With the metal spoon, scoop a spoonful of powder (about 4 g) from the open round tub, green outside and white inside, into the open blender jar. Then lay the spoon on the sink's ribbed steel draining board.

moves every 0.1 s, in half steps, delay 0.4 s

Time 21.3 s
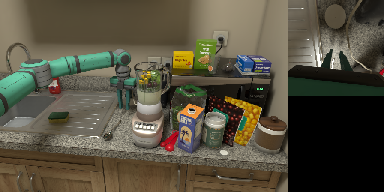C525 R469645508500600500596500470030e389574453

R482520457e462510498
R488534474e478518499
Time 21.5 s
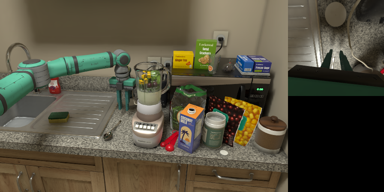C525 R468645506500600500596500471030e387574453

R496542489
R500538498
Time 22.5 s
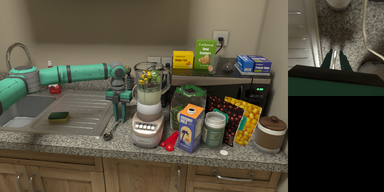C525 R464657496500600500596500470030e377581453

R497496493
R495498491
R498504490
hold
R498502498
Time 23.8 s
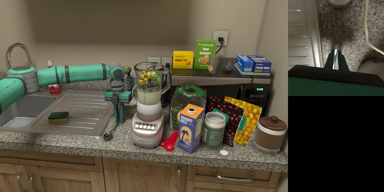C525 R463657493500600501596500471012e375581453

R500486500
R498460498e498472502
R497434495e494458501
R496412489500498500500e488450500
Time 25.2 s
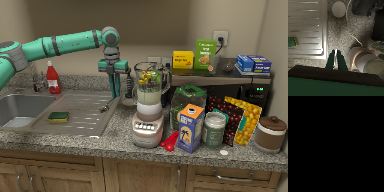C525 R462612485502600507597500475012e370557451

R534402475510494498500e531440482
R544406474512494498500e541440480
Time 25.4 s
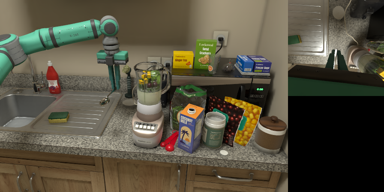C525 R463601483503600510597500478012e370550450

R556410476512494498500e554442480
R566418480514496498500e562446477
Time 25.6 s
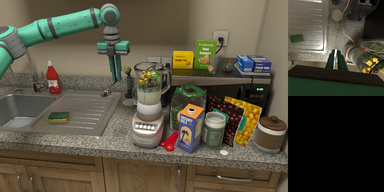C525 R466589480503599512598500479012e372543448

R576428481517496496500e570452476
R587440485519494497500e579458474
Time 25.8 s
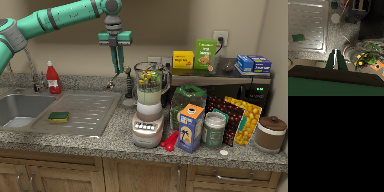C525 R470579477504599516598499482012e375537446

R595452488521494497500
R602466491523496497500e596490478
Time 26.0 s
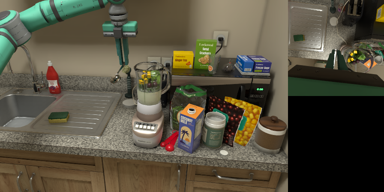C525 R477569474504598521599500484012e381530444

R606480494523496497500e602510483
R608496498521496497500e603512477
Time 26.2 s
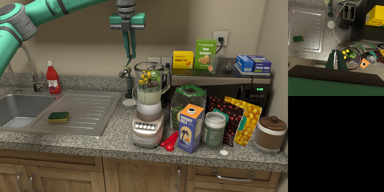C525 R485562472505596528599499485012e389525441

R608502498521496497500e598508468
R607510500523496497500e597510464
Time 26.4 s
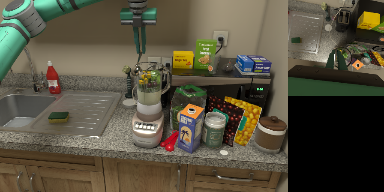C525 R496557471505594535599500488012e398521438

R607520504523496497500e595516462
R603526502523496497500e593524462
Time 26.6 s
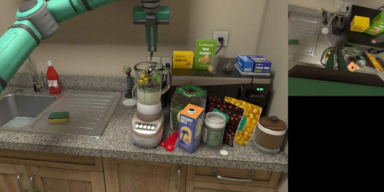C525 R508556471504591542599500489012e410522436

R605534504523498497500e593532458
R602540506523498497500e594538452
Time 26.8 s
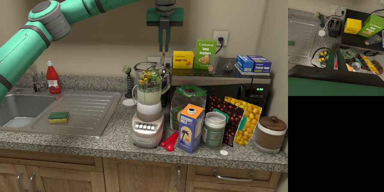C525 R519556471504587549600500491012e421523433

R600542505523498497500e595544446
R599548503522498499500e596552438
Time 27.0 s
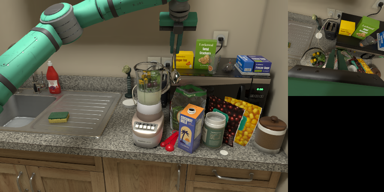C525 R530558471504583556600500493012e432524428

R594552504522496499500e596558428
R581556510522496499500
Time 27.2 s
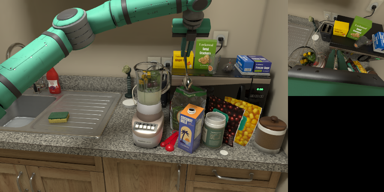C525 R541562472503578562600500495012e442528423

R569552509520496499500
R548542505516498498500
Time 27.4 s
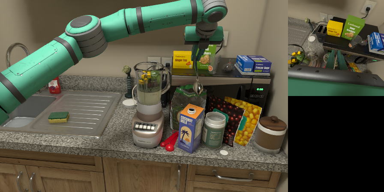C525 R553567471503573568600500496012e453532417

R526530500512500500500
R508516503506500499500
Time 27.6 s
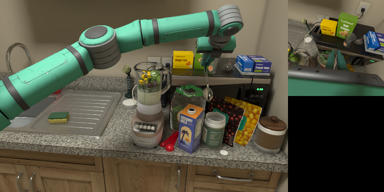C525 R563572471502567574600500498012e464539408

hold
R498500502
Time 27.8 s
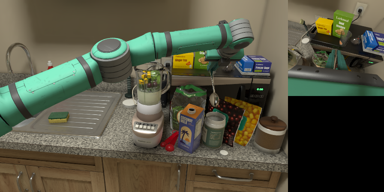C525 R569578472500562578600500499012e473546399

hold
R500502500
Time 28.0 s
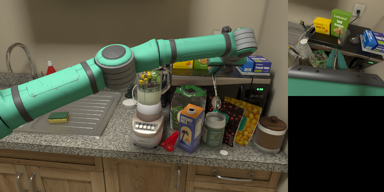C525 R571580472500559581600500499012e476550396

R501508496504500501500
R502516490510500502500
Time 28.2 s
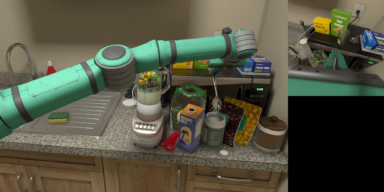C525 R571580472501559581600500499012e476550396

R501532480520502501500
R501546468528504500500
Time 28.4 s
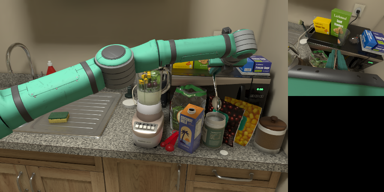C525 R571580472501559581600500499012e476550397

R501560464533504499500e491520521
R502566462535504499500e503530505
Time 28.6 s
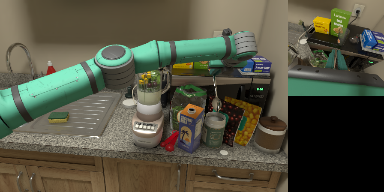C525 R571582471501557582600500499012e476550397

R501568464535504499500e511540496
R501566466531504499500e516548490
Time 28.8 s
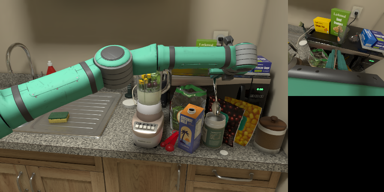C525 R572586469501549587600500498012e474551400

R500562474524502500500e516548486
R499560482516502500500e514544488
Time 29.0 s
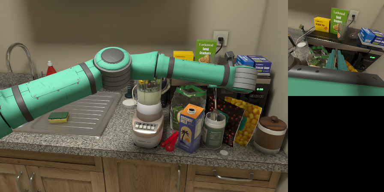C525 R572592465503538593600500496012e473553403

R500550490502502500500e507530495
R501540492486500500500e499512504
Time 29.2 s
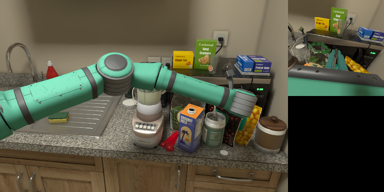C525 R572600461505525597600500495012e474558403

R500530498474500500500e490494515
R500520500465500501500
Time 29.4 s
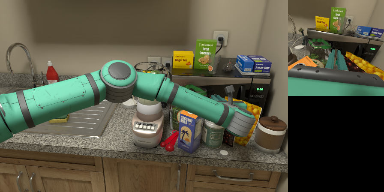C525 R572607458506517598600500494012e476563401

R501502508465502503500
R501488518469502501500
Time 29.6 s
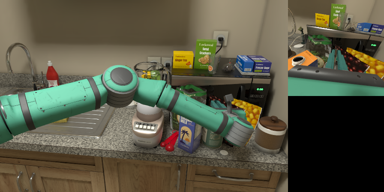C525 R572612457507518598600500493012e477567400

R501476522474504500500
R501468522478504499500
